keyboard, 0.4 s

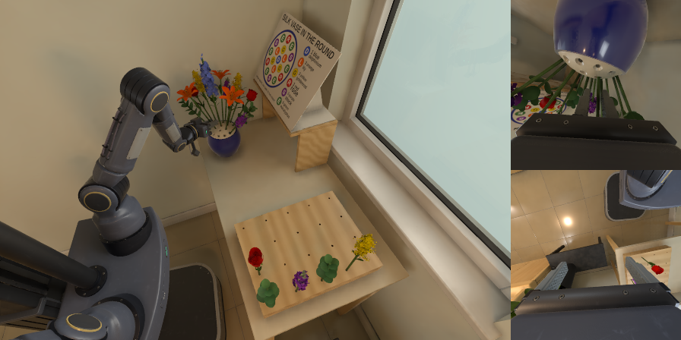R -156 397 -112, 0 100 0, -20 0 98, 110. L -231 680 837, 49 30 82, -87 21 45, 21. Base. Camera 806, -4 77 63, 100 6 0

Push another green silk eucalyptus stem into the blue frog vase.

L> a5 f2 s40 i1 e3
